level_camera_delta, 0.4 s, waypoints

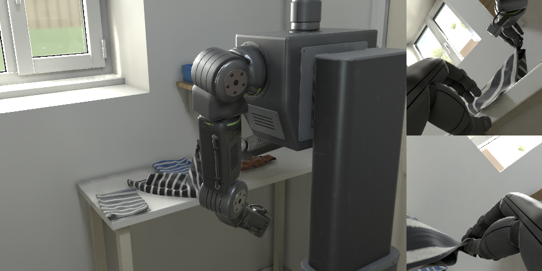R -35 524 1568, -51 62 60, -61 -75 26, 0, tips 10 36 104, 17 40 105, 1 41 107, -10 38 102, -23 40 92. L 20 615 1320, -57 47 67, 30 88 -36, 27, tips 12 -20 104, 17 -59 105, 3 -59 105, -11 -60 102, -23 -62 92. Base. Camera 1420, -1 29 96, 100 3 0

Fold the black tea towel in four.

R500500500t506522490i498487494m502491495r500500500l500501500 L501500513500497500501t500499500i500500500m500500500r500500500l500501500 B500500500
